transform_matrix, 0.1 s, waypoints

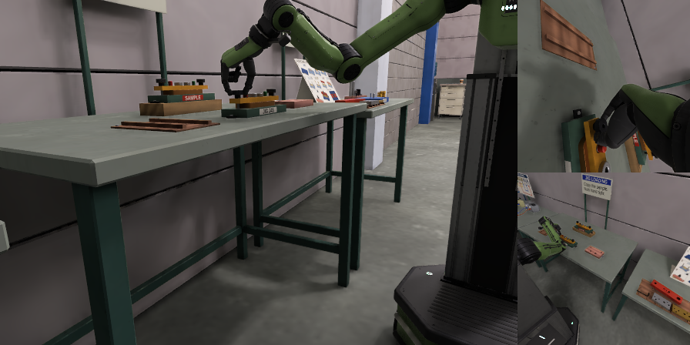R 518 -570 930, -30 -34 -89, 75 -66 -1, 14, tips 15 25 124, 15 64 126, 7 43 74, -10 40 66. Base. Camera 1233 95 944, -75 -62 -24, -63 77 -2
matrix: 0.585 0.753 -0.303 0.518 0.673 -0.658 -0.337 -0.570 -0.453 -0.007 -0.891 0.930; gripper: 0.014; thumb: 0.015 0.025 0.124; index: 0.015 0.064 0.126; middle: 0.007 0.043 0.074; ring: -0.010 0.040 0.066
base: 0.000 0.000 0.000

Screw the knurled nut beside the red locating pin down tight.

matrix: 0.631 0.717 -0.298 0.517 0.650 -0.697 -0.301 -0.570 -0.423 -0.004 -0.906 0.931; gripper: 0.000; thumb: 0.021 0.071 0.102; index: 0.024 0.023 0.101; middle: 0.007 0.043 0.069; ring: -0.010 0.040 0.061
